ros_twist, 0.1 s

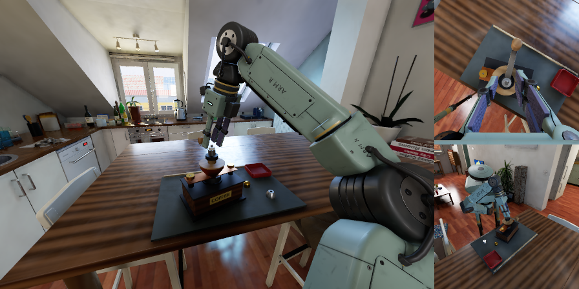R 654 131 221, 20 29 -93, 85 -53 2, 34. Base. Head 13 19. Camera 247 21 352, 92 21 -32, 22 -97 0

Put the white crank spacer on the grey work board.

twist: {linear: {x: 0.001, y: 0.000, z: -0.020}, angular: {x: 0.00, y: 0.00, z: 0.00}}
gripper: {position: 0.034}
cmd_vel: {linear: {x: 0.000, y: 0.000}, angular: {z: 0.00}}
head: {pan: 0.00, tilt: 0.00}
